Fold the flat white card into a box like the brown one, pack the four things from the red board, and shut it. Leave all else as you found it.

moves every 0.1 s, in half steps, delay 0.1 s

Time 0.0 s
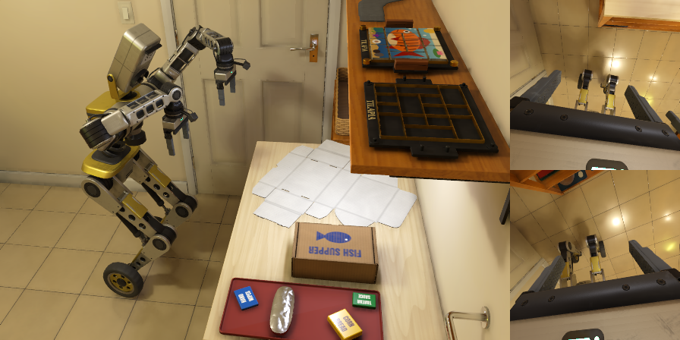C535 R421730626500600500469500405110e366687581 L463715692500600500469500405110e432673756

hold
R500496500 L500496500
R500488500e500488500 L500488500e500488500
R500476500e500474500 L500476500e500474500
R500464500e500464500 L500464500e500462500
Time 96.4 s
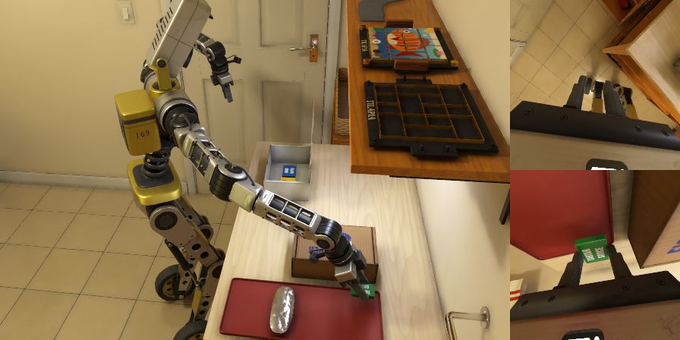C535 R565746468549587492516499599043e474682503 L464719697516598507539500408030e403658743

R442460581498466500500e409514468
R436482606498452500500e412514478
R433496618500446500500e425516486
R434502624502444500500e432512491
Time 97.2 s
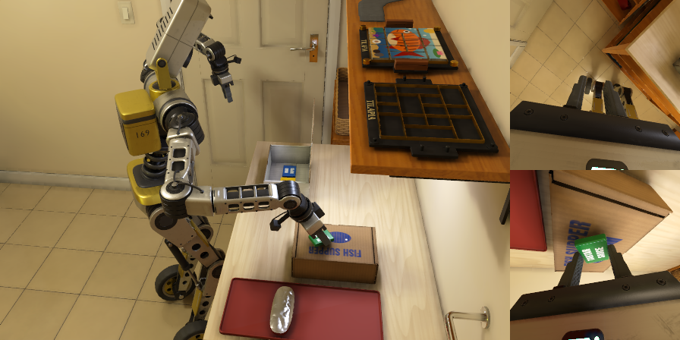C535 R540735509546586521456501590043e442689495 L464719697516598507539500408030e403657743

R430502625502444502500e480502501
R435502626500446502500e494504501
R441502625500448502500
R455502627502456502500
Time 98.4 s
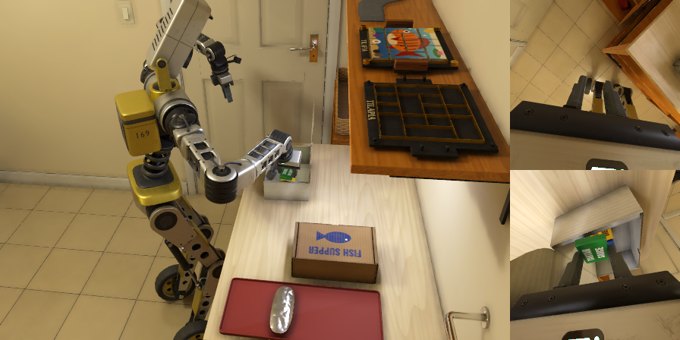C535 R520735591514587548404500528043e475681504 L464719697516598507539500408030e403658743

R509504624502482500500
R508524602502486500500
R506546576500488500500
R506572546e540516553
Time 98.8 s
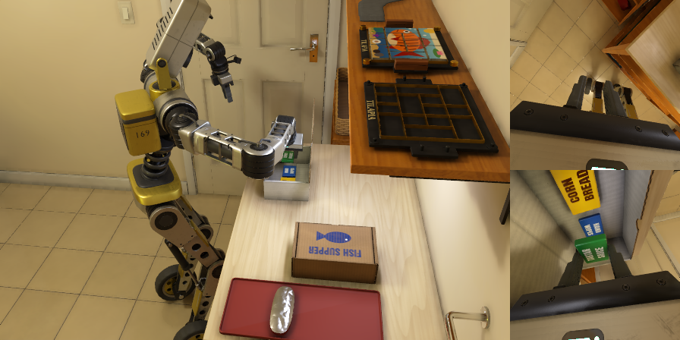C535 R522737617507587549401500515043e498677522 L464719697516598507539500408030e403658743

R507588523e527526535
R507576507e513526520
R504550499502500500500e505518509
R502524498
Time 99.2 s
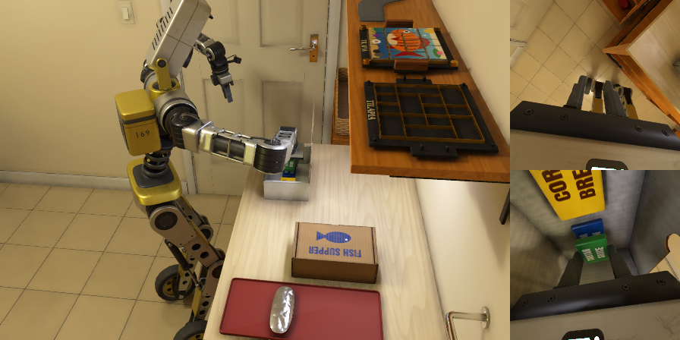C535 R523753624506587549401500512043e505681531 L464719697516598507539500408030e403658743

hold
hold
R500500500
R500500500500500500510
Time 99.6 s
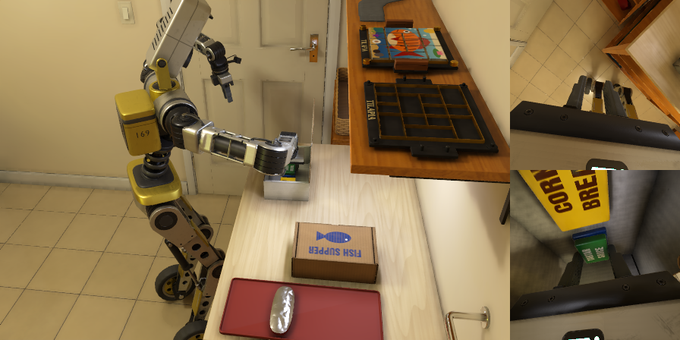C535 R523756624506586550401500511043e505682531 L464719697516598507539500408030e403658743

hold
hold
hold
R500494500
R498458498
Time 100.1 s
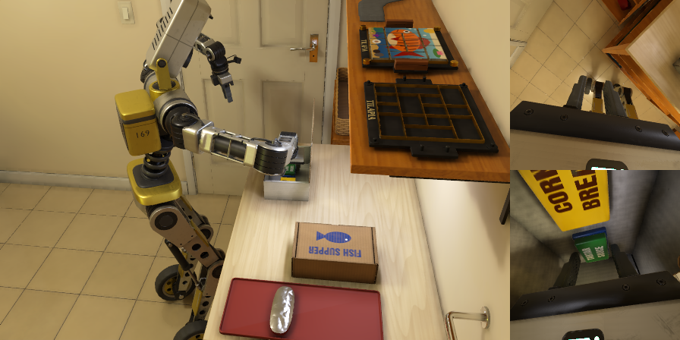C535 R523756624506586550401500511053e505682531 L464719697516598507539500408030e403658743

R497418494
R496394484
R492394471
R486420441
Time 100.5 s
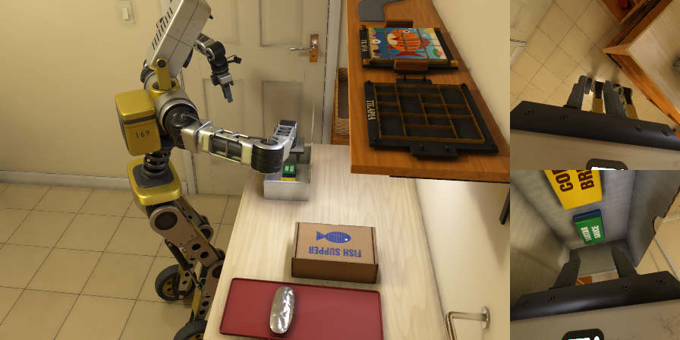C535 R523741622506586550401500512053e502678527 L464719697516598507539500408030e403658743

R482454410
R480482386
R479496374
R476502368
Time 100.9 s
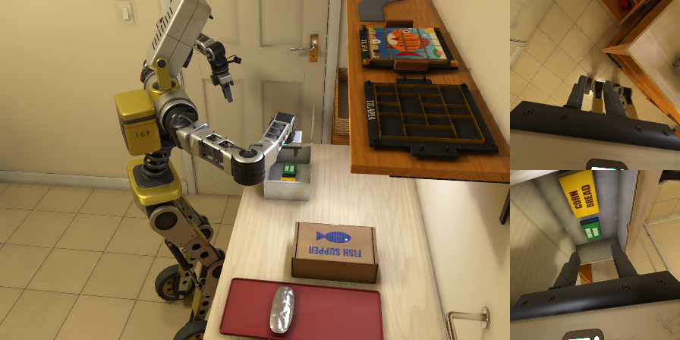C535 R519729605506586550401500512053e487678511 L464719697516598507539500408030e403658743

R474504366
R476504366e371540455
R478504368
R476504368
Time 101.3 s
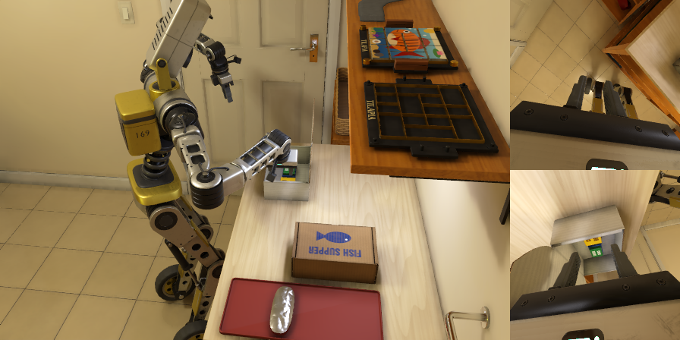C535 R513729576506586550401500512053e460685497 L464719697516598507539500408030e403658743

R476506366
R477506364e417520501
R479506364496500501500e434518505
R485510363488500502500e456508504
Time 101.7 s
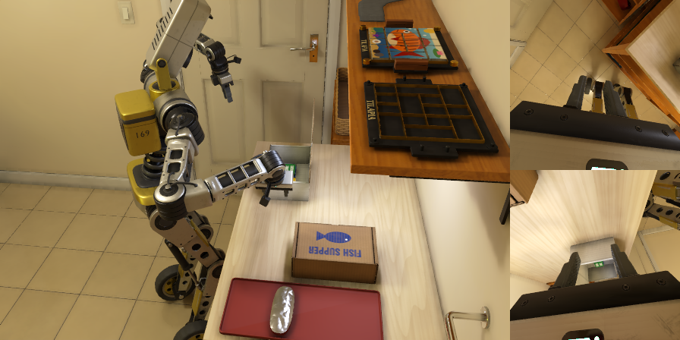C535 R508730548506586550401500511053e438691496 L464719697516598507539500408030e403658743

R491516362480502503500e476494501
R501524361470502504500e498486498
R509528357464502505500e512480496
R514530355458502506500e522476495
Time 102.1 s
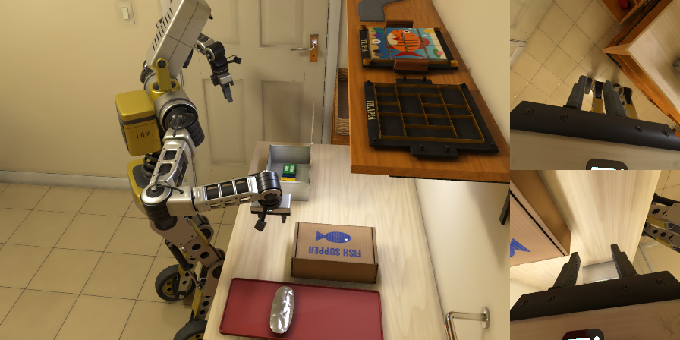C535 R506733519505592539401500512053e431691496 L464719697516598507539500408030e403658743

R516532354456502506500e532482496
R516532354454502506500e534480495
R516530354454502506500e536480497
R516528352454500506500e542484498
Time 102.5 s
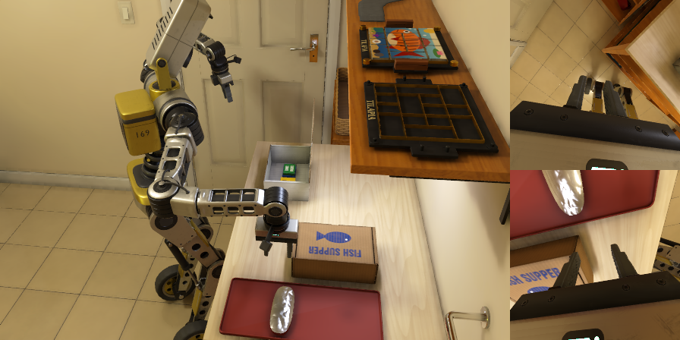C535 R508739489501599511401500514053e437687495 L464719697516598507539500408030e403658743

R515526363456500504500e538488501
R508518412470500504500
R505504465
hold
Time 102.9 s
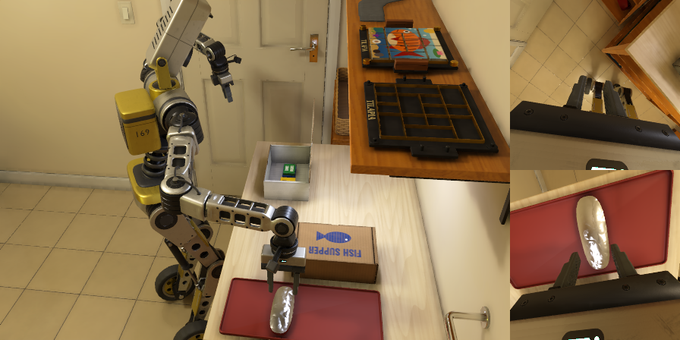C535 R511744465498599486401500514053e444684495 L464719697516598507539500408030e403657743

R502500498
hold
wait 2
R500502500
hold
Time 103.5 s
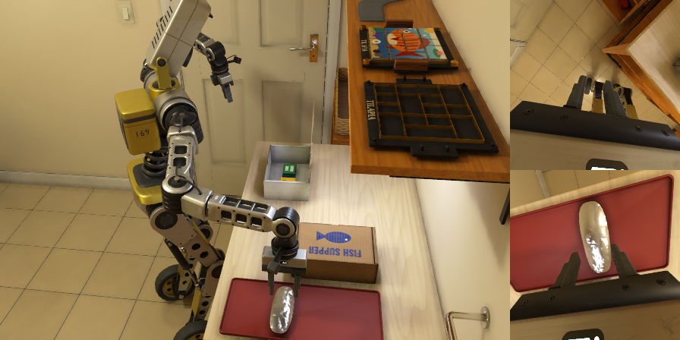C535 R511744463497599483401499514053e445684495 L464719697516598507539500408030e403657743

hold
hold
R499514496500502500520
R497526492
